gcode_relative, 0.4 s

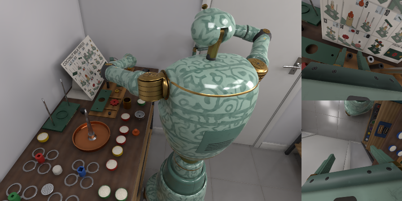R 404 -198 283, 0 0 -100, 0 100 0, 110. L 604 382 105, 24 72 -65, 95 -30 1, 33. Base. Camera -535 432 892, 71 -23 -67, -28 -96 4

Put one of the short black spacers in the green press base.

T2 G91 G1 X-3.2 Y-1.5 Z-36.1
